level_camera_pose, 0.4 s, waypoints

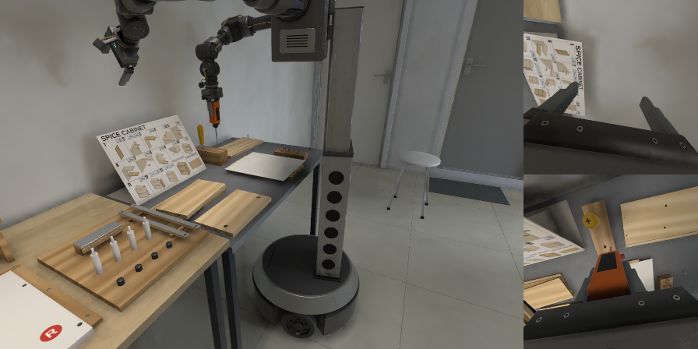R -248 279 1417, 1 100 -1, 50 0 87, 42. L -487 31 983, -64 57 51, -45 -82 36, 110. Base. Camera 1279, -1 40 91, 100 3 0
R438570604501600499550500587042 L378508496436557551455418536110 B500500500

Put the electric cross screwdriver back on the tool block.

R436573599500600500546500589032
